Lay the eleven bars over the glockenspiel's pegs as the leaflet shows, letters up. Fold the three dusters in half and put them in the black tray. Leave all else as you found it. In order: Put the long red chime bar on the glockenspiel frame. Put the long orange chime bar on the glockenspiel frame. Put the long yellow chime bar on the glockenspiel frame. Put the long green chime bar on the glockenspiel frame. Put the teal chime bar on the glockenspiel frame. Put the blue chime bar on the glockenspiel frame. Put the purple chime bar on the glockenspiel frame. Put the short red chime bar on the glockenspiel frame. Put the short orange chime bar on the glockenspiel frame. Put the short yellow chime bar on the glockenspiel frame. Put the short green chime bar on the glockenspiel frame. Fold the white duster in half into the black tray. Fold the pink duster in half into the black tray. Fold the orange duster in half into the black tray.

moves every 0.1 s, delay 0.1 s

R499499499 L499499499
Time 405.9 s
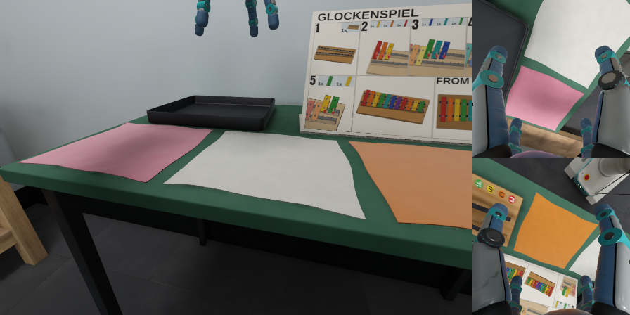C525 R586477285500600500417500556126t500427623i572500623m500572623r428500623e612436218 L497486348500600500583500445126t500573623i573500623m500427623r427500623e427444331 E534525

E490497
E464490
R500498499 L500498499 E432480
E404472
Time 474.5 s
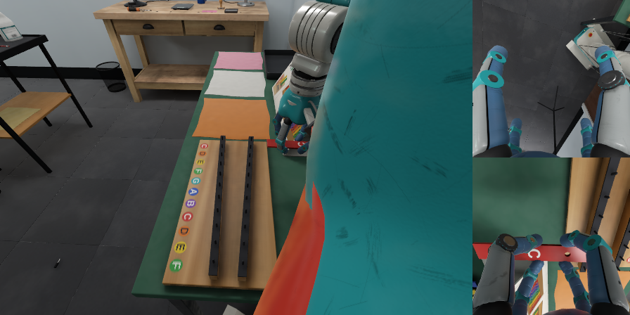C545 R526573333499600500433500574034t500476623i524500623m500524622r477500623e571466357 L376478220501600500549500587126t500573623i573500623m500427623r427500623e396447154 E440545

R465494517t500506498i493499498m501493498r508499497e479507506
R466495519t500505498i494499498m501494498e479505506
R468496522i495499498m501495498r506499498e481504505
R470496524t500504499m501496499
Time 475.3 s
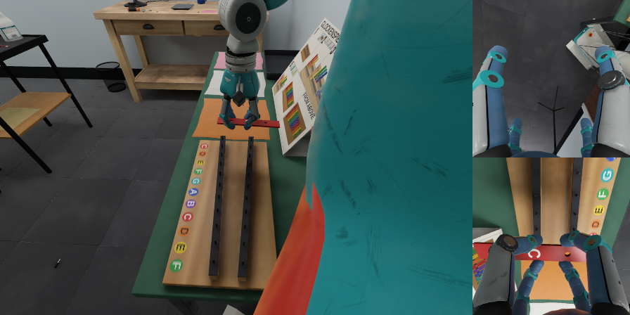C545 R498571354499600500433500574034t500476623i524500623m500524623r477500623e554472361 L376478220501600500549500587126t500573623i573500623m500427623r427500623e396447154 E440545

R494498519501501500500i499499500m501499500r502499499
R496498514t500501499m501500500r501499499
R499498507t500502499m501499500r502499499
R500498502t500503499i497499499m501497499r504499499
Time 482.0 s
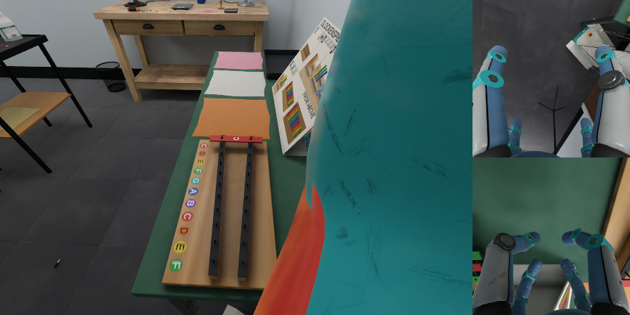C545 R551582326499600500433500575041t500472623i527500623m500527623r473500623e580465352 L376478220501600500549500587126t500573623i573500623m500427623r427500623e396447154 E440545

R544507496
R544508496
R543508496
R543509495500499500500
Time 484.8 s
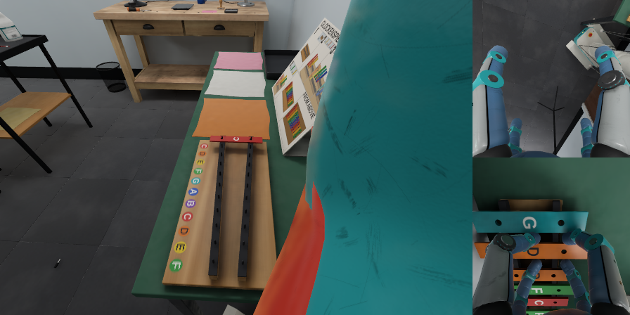C545 R597600321500600500433500574041t500472623i527500623m500527623r473500623e594477343 L376478220501600500549500587126t500573623i573500623m500427623r427500623e396447154 E440545

hold
hold
hold
Rt500502499i498500499m500498499r501500499
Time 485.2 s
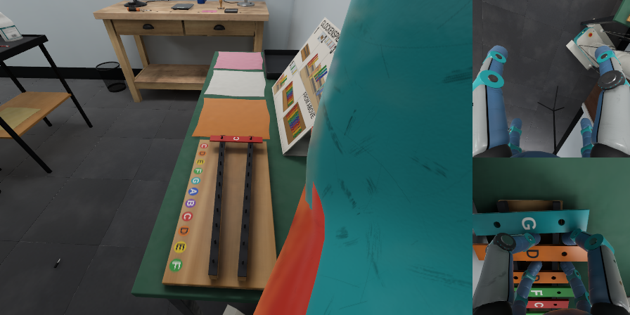C545 R597600321500600500433500574041t500472623i527500623m500527623r473500623e594477343 L376478220501600500549500587126t500573623i573500623m500427623r427500623e396447154 E440545

Rt500507498i490500497m500490497r509500497
Rt500504500i496500500m500497500r503500500
Rt500499500i500500501m500501500r503500501
Rt500504498i493500497m500493497r506500498
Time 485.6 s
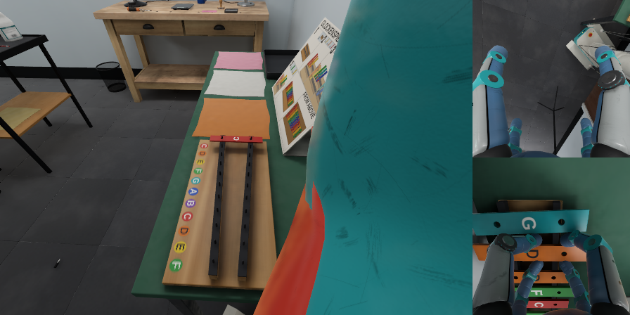C545 R597600321500600500433500574036t500475623i524500623m500524623r476500622e594477343 L376478220501600500549500587126t500573623i573500623m500427623r427500623e396447154 E440545

Rt500513494i481500491m500481491r517500492
R500500500t500520490i472500484m500472485r526500485
Rt500518491
Rt500517492i475500486m500475487r524500487
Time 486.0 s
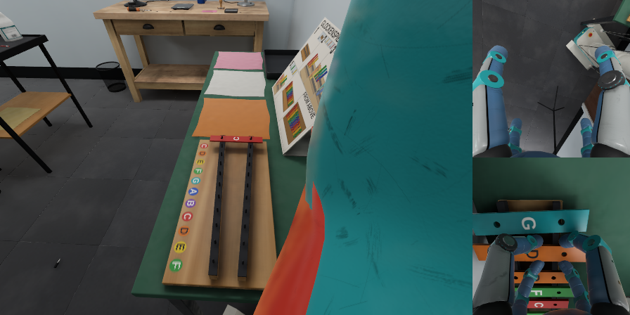C545 R597600321500600500433500574031t500478622i522500622m500522621r478500621e594477343 L376478220501600500549500587126t500573623i573500623m500427623r427500623e396447154 E440545

Rr523500488
hold
hold
hold
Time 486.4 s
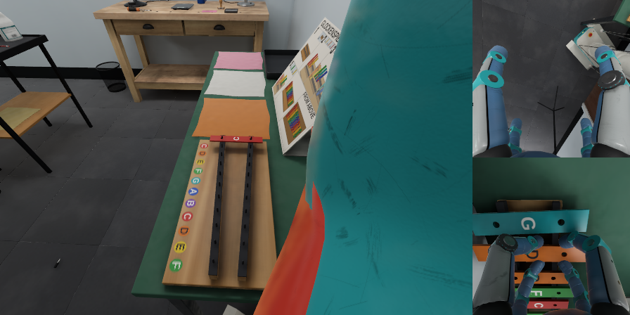C545 R597600321500600500433500574031t500478622i522500622m500522621r478500621e594477343 L376478220501600500549500587126t500573623i573500623m500427623r427500623e396447154 E440545

hold
R500493500
R499486500500501499500
R494479500
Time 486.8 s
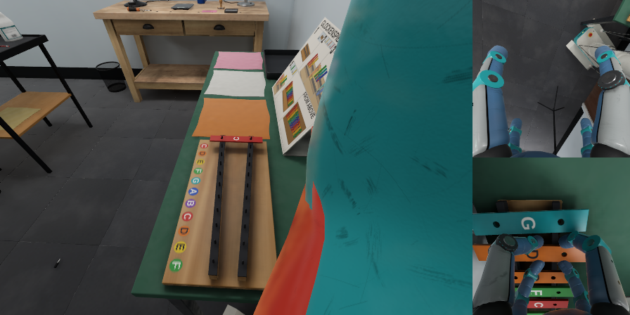C545 R596599321500600500433500574031t500478622i522500622m500522621r478500621e594476343 L376478220501600500549500587126t500573623i573500623m500427623r427500623e396447154 E440545

R488476500
R478476501
R468478503
R462482504
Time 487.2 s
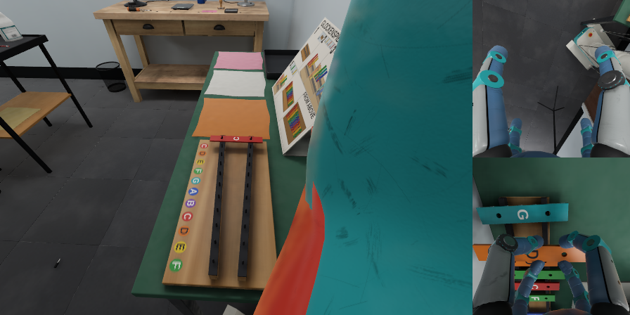C545 R589589321500600500434500575031t500478622i522500622m500522621r478500621e589466347 L376478220501600500549500587126t500573623i573500623m500427623r427500623e396447154 E440545

R460487505
R459489505
R460490505
R460492505
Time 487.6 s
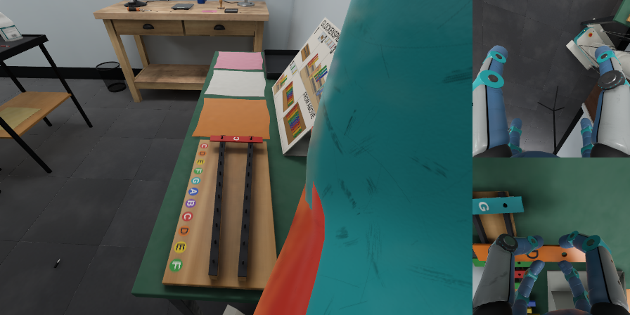C545 R571584324501600500434500575031t500478622i522500622m500522621r478500621e585463350 L376478220501600500549500587126t500573623i573500623m500427623r427500623e396447154 E440545

R459493507
R458493507
R458494507
R459495508e483509508
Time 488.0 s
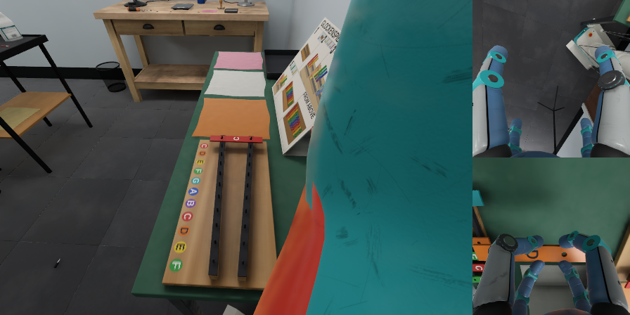C545 R556581326500600500433500575031t500478622i522500622m500522621r478500621e581464352 L376478220501600500549500587126t500573623i573500623m500427623r427500623e396447154 E440545

R459496509
R459497510
R460498511
R460499513
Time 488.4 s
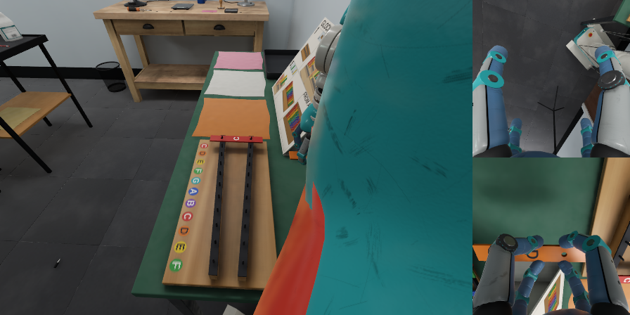C545 R538580330501600500433500575031t500478622i522500622m500522621r478500621e574468355 L376478220501600500549500587126t500573623i573500623m500427623r427500623e396447154 E440545

R461499514
R460499516
R462500518
R463500520
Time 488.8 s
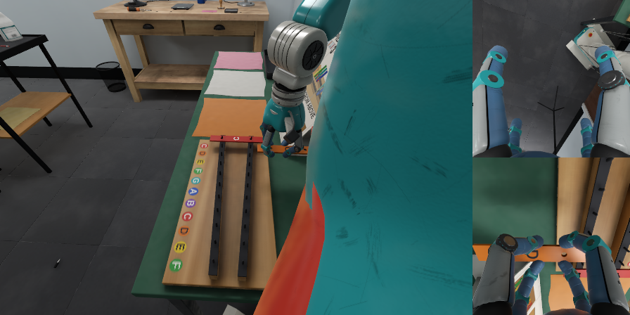C545 R520580336501600500433500575031t500478622i522500622m500522621r478500621e566474358 L376478220501600500549500587126t500573623i573500623m500427623r427500623e396447154 E440545

R463500520e475507505
R464501521
R465502521
R471507518
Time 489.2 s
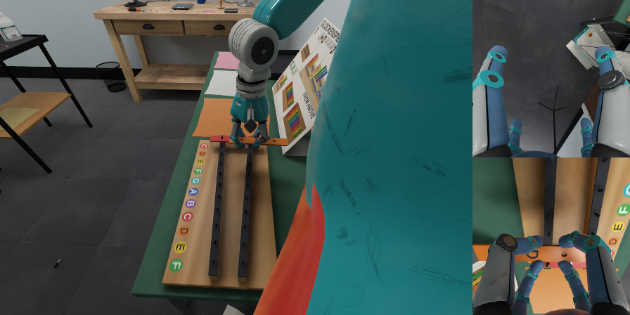C545 R504581345501600500433500574031t500478622i522500622m500522621r478500621e555478360 L376478220501600500549500587126t500573623i573500623m500427623r427500623e396447154 E440545

R479511515
R487510511
R491507507
R495503503
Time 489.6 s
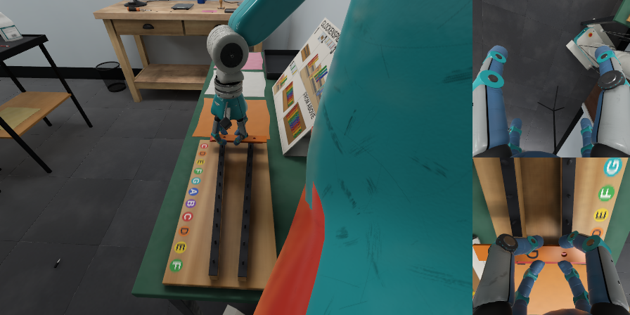C545 R493586352501600500433500574031t500478622i522500622m500522621r478500621e547484360 L376478220501600500549500587126t500573623i573500623m500427623r427500623e396447154 E440545

hold
hold
hold
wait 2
R501499499
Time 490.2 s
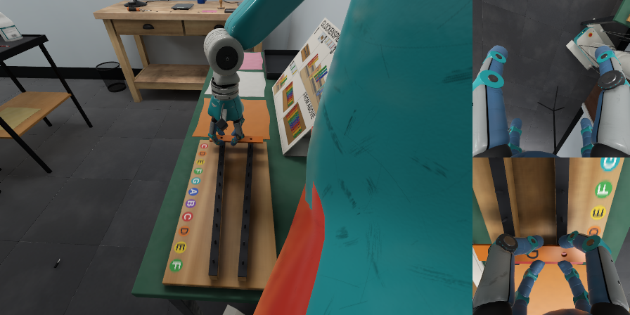C545 R492587353501600500433500574031t500478622i522500622m500522621r478500621e546484360 L376478220501600500549500587126t500573623i573500623m500427623r427500623e396447154 E440545

hold
hold
R501498499
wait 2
R501501499
R500503498500499501500
R500503498
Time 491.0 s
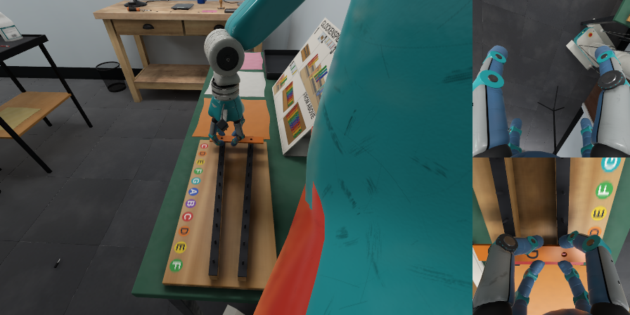C545 R492587353500600500433500574031t500478622i522500622m500522621r478500621e546485360 L376478220501600500549500587126t500573623i573500623m500427623r427500623e396447154 E440545

R500502499
R501502499
R501502500
R501503500i475501486m501476488r524501487
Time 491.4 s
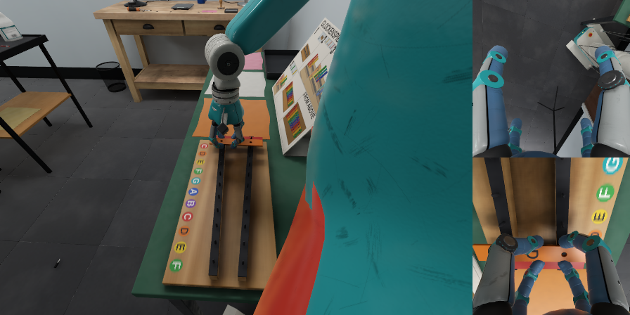C545 R492589352500600500433500574031t500478622i522500622m500522621r478500621e546486359 L376478220501600500549500587126t500573623i573500623m500427623r427500623e396447154 E440545

R501504500
R501503500
R501502499
hold
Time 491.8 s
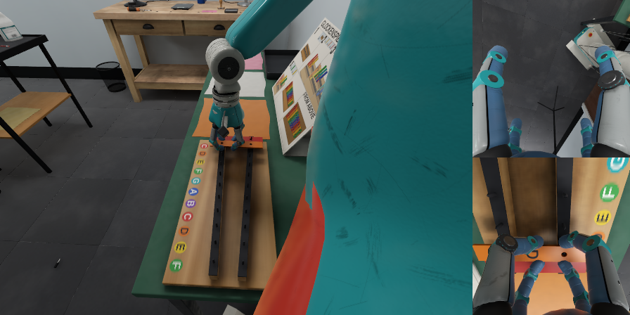C545 R492591352500600500433500574031t500478622i522500622m500522621r478500621e545488359 L376478220501600500549500587126t500573623i573500623m500427623r427500623e396447154 E440545

hold
R500498500
hold
Ri475501486m501476487r524501487
Ri475501486m501476487r524501487
Rt500510496i484500493m501485494r515500494
Rt500502499i497500499m500497499r503500499
Rt500499500i501500500m500501500r499500500
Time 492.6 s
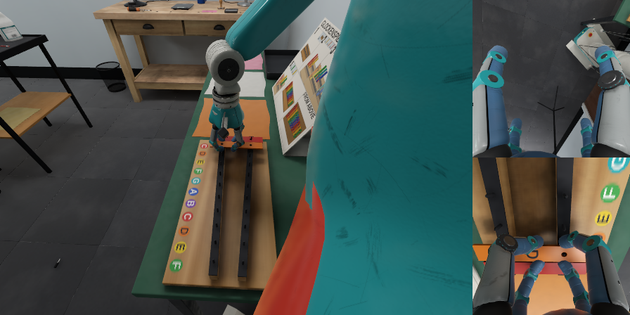C545 R492592352500600500433500574031t500478622i522500622m500522621r478500621e545488359 L376478220501600500549500587126t500573623i573500623m500427623r427500623e396447154 E440545

Rt500499500i501500500m500501500r499500500
hold
hold
Rr501500499
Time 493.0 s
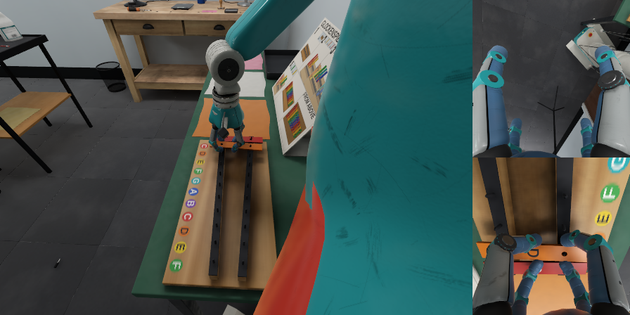C545 R492592352500600500433500574036t500475622i525500622m500525622r475500622e545488359 L376478220501600500549500587126t500573623i573500623m500427623r427500623e396447154 E440545

Ri499500499m500499499
Rt500501499
Rm500498499
Ri498500499
R501497500t500499499i500500499m500499499r500500499
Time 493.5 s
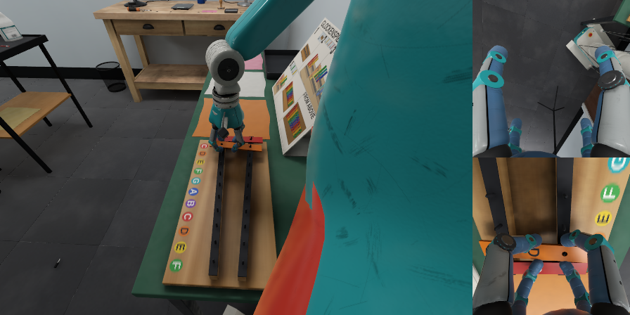C545 R492592352500600500433500574036t500475622i525500622m500525622r476500621e545488359 L376478220501600500549500587126t500573623i573500623m500427623r427500623e396447154 E440545

hold
R500497499
R500497499i499500500
Rt500500501r500500501
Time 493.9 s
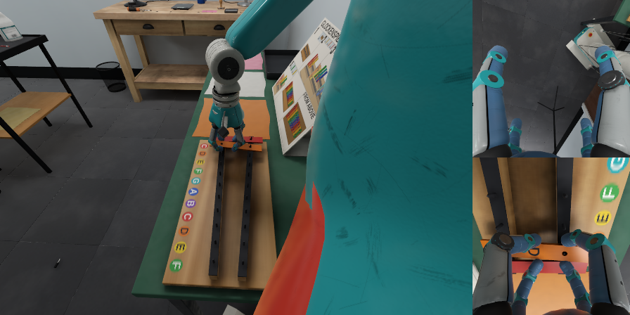C545 R492591352500600500433500574037t500474621i526500621m500525621r476500621e545487359 L376478220501600500549500587126t500573623i573500623m500427623r427500623e396447154 E440545

Rt500499501i501500501m500502501r498500501
Rt500498502i503500502m500503502r497500502
Rm500504502r497500502
Rt500498501i503500501r497500501
hold
Rt500499500
R501497500t500501500i497500500m500498500r502500500
R501491499t500507498i490500497m500491497r509500498
R503485497t500502500i497500500m500497500r502500500
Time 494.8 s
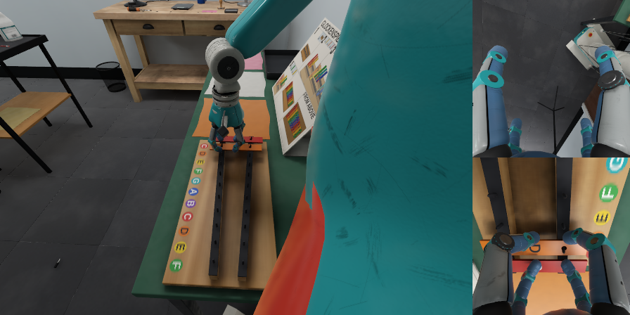C545 R492591352500600500433500574043t500472623i528500623m500528623r472500623e546487359 L376478220501600500549500587126t500573623i573500623m500427623r427500623e396447154 E440545

R509482492500501500500t500500501i501500501m500501501r499500501
R518483486t500497501i505500501
R529488481m500503501
R538494478e523487499
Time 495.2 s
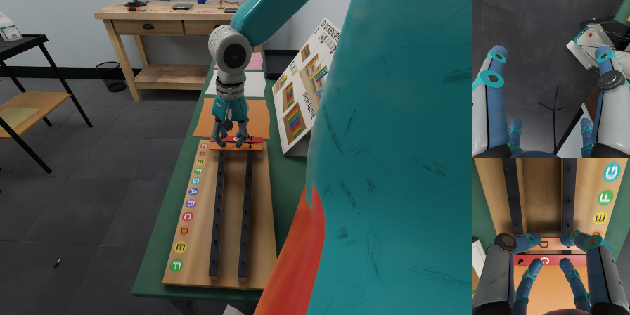C545 R497583348500600500433499574040t500473623i526500623m500526623r473500623e553481360 L376478220501600500549500587126t500573623i573500623m500427623r427500623e396447154 E440545

R542497479e523487498
R542498481
R543499482
R543499484
